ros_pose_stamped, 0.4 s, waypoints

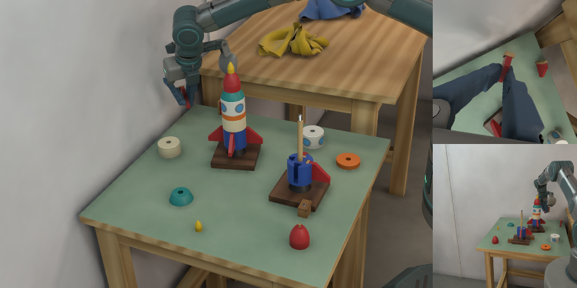R 790 105 101, 23 -25 -94, -73 -68 0, 8. Base. Camera 151 1320 823, 36 -77 -54, -92 -38 -7
pose: {position: {x: 0.7901, y: 0.1047, z: 0.1013}, orientation: {x: 0.902, y: -0.395, z: 0.158, w: 0.071}}
gripper: {position: 0.0075}
base: {forward: 0.0000, left: 0.0000, turn_left: 0.000}

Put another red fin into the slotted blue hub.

pose: {position: {x: 0.7406, y: 0.1780, z: 0.2452}, orientation: {x: 0.902, y: -0.395, z: 0.156, w: 0.073}}
gripper: {position: 0.0000}
base: {forward: 0.0001, left: -0.0001, turn_left: 0.000}
